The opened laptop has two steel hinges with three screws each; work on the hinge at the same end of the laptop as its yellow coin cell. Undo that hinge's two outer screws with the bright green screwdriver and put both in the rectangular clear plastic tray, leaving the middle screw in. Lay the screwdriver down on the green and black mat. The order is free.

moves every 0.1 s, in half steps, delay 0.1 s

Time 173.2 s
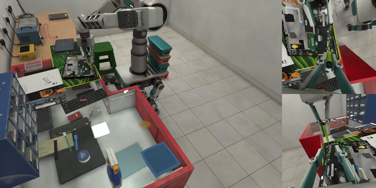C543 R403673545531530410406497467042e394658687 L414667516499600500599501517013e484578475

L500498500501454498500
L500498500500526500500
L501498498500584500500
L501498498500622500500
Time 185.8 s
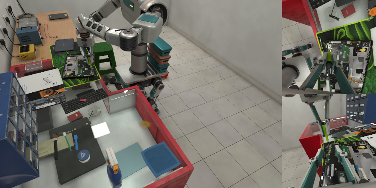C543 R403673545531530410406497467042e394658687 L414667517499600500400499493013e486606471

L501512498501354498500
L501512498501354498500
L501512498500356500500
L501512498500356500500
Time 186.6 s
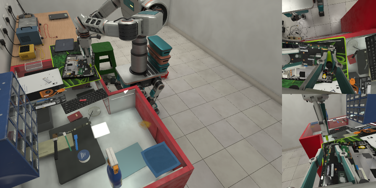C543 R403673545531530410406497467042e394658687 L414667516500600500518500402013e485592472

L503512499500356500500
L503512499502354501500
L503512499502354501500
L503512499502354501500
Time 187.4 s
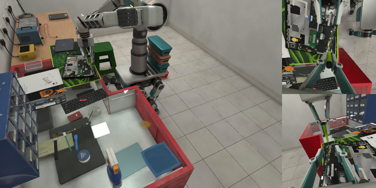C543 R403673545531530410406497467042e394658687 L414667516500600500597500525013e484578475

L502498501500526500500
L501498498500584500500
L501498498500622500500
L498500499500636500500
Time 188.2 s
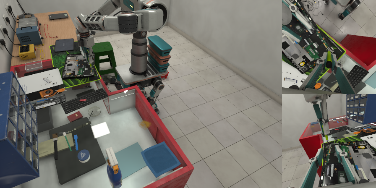C543 R403673544531530410406497467042e393658687 L414666516500600500573500432013e485584473

L500502500500640500500
L500502500498640499500
L500500500498640499500
L499500502498642499500
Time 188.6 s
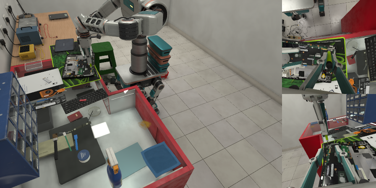C543 R403673544531530410406497467042e394658687 L414666516500600500499500400013e486591471

L500500500500642500500
L500502500500642500500
L500502500500642500500
L499500502498642499500
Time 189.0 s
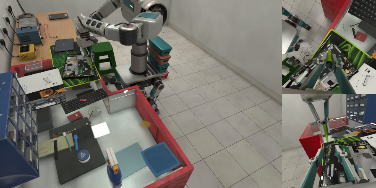C543 R403673544531530410406497467042e394658687 L414666516500600500425500434013e486598471

L500500500498640499500
L500500500498640499500
L500502500500642500500
L500500500500642500500
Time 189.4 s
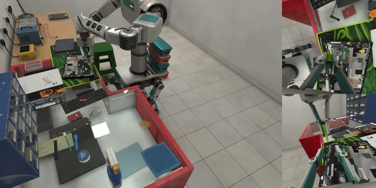C543 R403673544531530410406497467042e394658687 L414666516500600499401500511013e485604471

L500500500500642500500
L502500501498642499500
L502502501498642499500e497548509
L500502500498640499500
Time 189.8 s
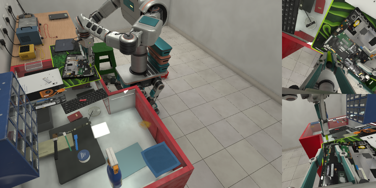C543 R403673544531530410406497467042e394658687 L414666516500600500451500587013e485613472

L500500500500640500500
L501500498500640500500
L500500500500642500500
L500500500500642500500e492548516
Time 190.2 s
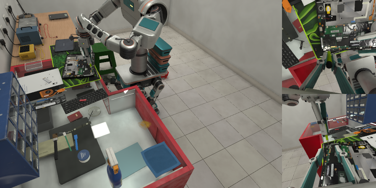C543 R403673544531530410406497467042e394658687 L415666516500600500532500595013e485621474

L500502500498642499500
L500502500498634499500
L500502500498594499500
L500502500500550500500
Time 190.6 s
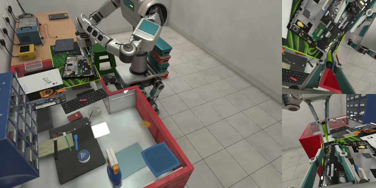C543 R403673544531530410406497467042e394658687 L414667516500600500586501551013e484627476

L500504500
L500508500
L500508500
L500510500
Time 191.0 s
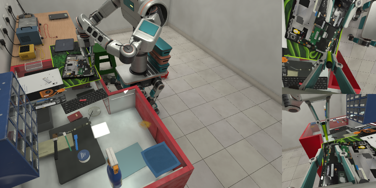C543 R403673544531530410406497467042e394658687 L415667516500600500592500539013e484629477

hold
hold
hold
L500510500500452500500
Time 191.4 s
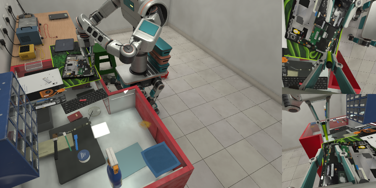C543 R403673545531530410406497467042e394658687 L415667516500600500592501539013e484629477

L500510500500406500500e503480491
L500510500500370500500e505468487
L500510500500360500500
L500510500500356500500
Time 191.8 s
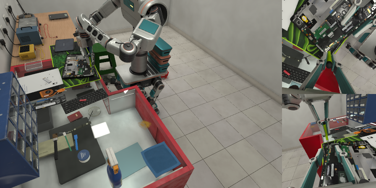C543 R403673545531530410406497467042e394658687 L415667516500600500561500579013e484626475

L501510498500356500500
L501510498500354500500
L501510498500354500500
L501510498500356500500e503466492
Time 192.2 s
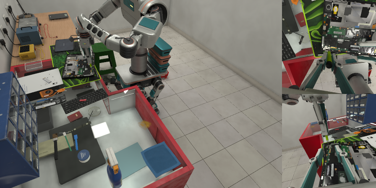C543 R403673545531530410406497467042e394658687 L414667516500600500482500598013e485618473

L501510498500356500500
L501510498500356500500
R497498501 L501512498500356500500
R493492512 L501512498500356500500
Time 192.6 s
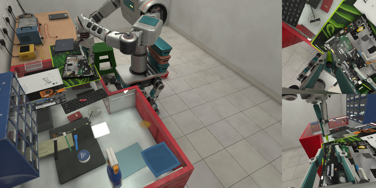C543 R403673545531530410406497467042e394658687 L414667517499600500415499553013e485611471

R487486525 L501512498501356498500
R478476543 L501512498501356498500
R474468554 L501512498501356498500
R466460564502502501500 L501512498500356500500
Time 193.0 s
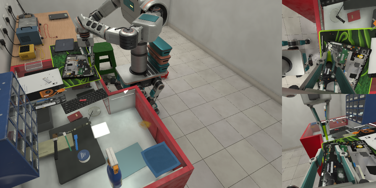C543 R401670550530530410406497467042e393657691 L414667516499600500404499472013e485604471

R464456570504506499500 L501512498500356500500
R462452571506508500500 L501512498501356498500
R462450571509510499500 L501512498501356498500
R460448569511512500500 L503512499501354498500
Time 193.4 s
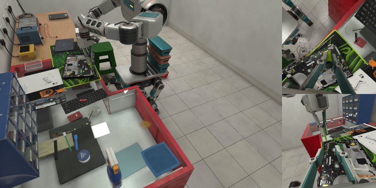C543 R394661563526533409404498471042e390650705 L414667516499600500466500406013e485595471

R463446567511514500500 L503512499500356500500
R463446567510514502500 L503512499500356500500
R461446567510514502500 L503512499500356500500
R458446568513514500500 L501512498503356499500
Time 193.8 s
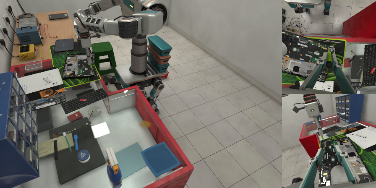C543 R388653574519538410402499479042e389643713 L414667516499600499538500407013e485590472

R461446567513514500500 L501512498502356501500
R461446567513514500500 L503512499502356501500
R462448565511514500500 L503512499500356500500
R463452561511514500500 L503512499500356500500e496466511
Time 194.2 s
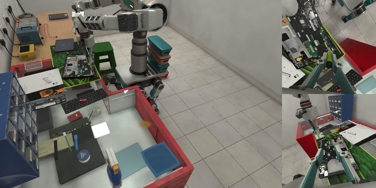C543 R382644585511545411401500487042e389633723 L414667516499600499594500466013e485583474

R468458552509512499500 L501508498502362501500e495460515
R477466541508508501500 L501498498502402501500e500462513
R483476530506506500500 L501484498500446500500
R489486517 L500466500
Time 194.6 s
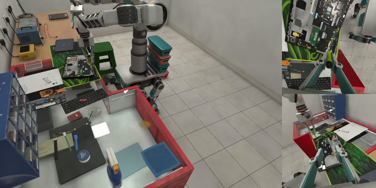C543 R376637595505550413400500494042e391625731 L414666516500600500593500537013e484575476

L500452500500502500500
L500460500500546500500
L500478500501590498500
L500494500501624498500
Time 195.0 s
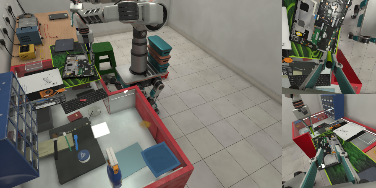C543 R376635596504550414400500495042e391624732 L414660516499600499597501526013e485572477

L500498500501636498500
L500498500500640500500
L500498500500642500500
L498498499500642500500
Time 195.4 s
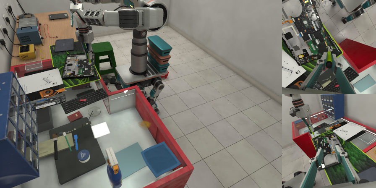C543 R376635596505550414400500495042e391624732 L414659516500600500586500449013e486579474

L498498499500642500500
L498498499500640500500
L500498500500640500500
L500498500498642499500
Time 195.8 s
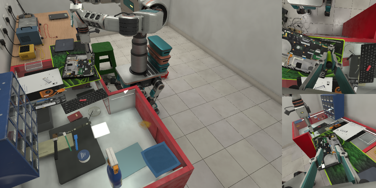C543 R376635596505550414400500495042e391624732 L414659516500600500520500402013e486586472

L500498500498642499500
L500498500500642500500
L500498500500640500500
L500498500500640500500
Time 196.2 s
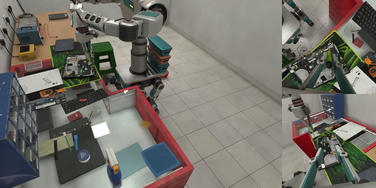C543 R376636596505550414400500495042e391624732 L414658516500600500440500420013e485593471

L502498501500642500500
L502498501500642500500
L500498500500642500500e495548502
L500498500500642500500
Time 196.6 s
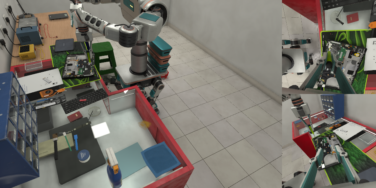C543 R376636596505550414400500495042e391624732 L414658516500600500400500491013e485600471

L500498500498634499500
L500498500497594501500
L500498500500550500500
L500500500500516500500
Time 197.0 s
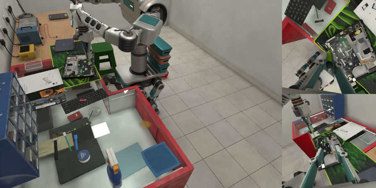C543 R376636596505550414400500495042e391624732 L414657516500600499418500557013e484607472

hold
hold
L496504494495504507500
L490508488491508514500
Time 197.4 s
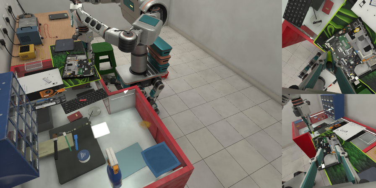C543 R376636596505550414400500495042e391624732 L414657516500600500420500560013e484608472

L484514479486514522500
L479516475481518529500
L478520473478522532500
L476518472477524534500
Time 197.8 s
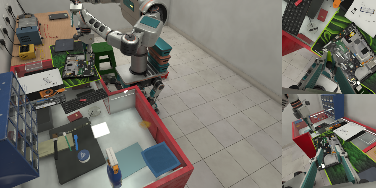C543 R376636596505550414400500495042e391624732 L411660512484598490427495568013e488614470

L477520470477524534500e543562494
L475520470477522534500
L475520470475522534500
L474518472474522535500
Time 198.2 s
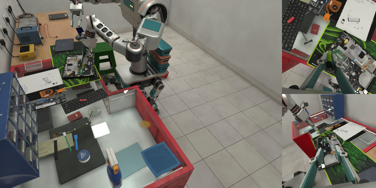C543 R376636596505550414400500495042e391624732 L407663508465592482437492577013e494622470

L476518472474522535500
L477518470476524536500
L477518470477524534500
L476518472477524534500
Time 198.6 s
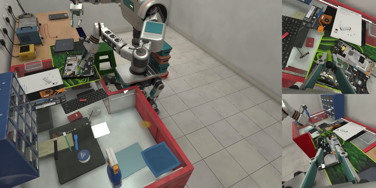C543 R376636596505550414400500495042e391624732 L403666503445580476450492586013e503631469

L476518472476524536500
L476518472476522536500
L478520473477522534500
L479522475480520531500
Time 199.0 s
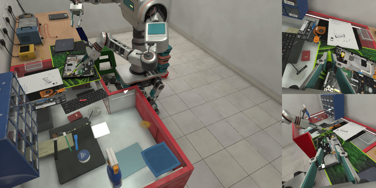C543 R376636596505550414400500495042e391624732 L398670498425561475465496594013e518636468

L485534482486516522500
L491544488490510516500
L496552494495506509500
L497554497
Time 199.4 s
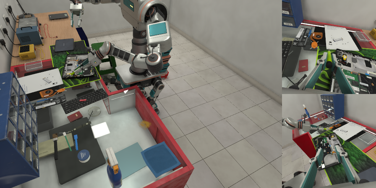C543 R376636596505550414400500495042e391624732 L396675495417551476472500596013e523638469

L500548500
L502542501
L506532502
L508528501
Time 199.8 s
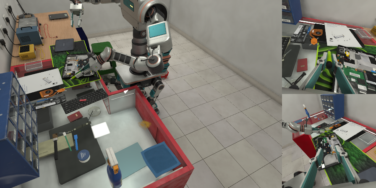C543 R376636596505550414400500495042e391624732 L396684495417550477473500596013e525642470

L508524501
L510528502
L512532502
L512536502
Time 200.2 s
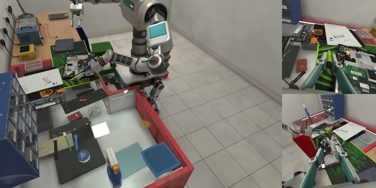C543 R376636596505550414400500495042e391624732 L397686496415546476473500596013e527644471

L512536502
L510534502
L508524501
hold
